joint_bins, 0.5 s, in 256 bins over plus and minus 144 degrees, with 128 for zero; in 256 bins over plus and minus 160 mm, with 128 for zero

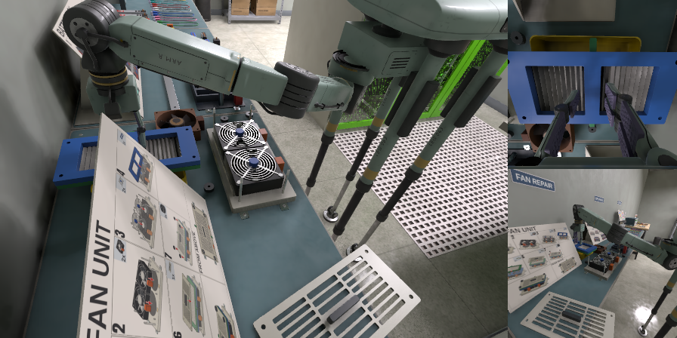R joints -37 110 87 55 75 104 -110, 852 88 102, 0 0 -100, 100 0 0, 43. Torso joints 567. Base. Camera 769 623 513, -29 -65 -70, -94 31 9

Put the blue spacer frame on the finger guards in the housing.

128 127 128 129 128 127 127 91 128 128 128 128
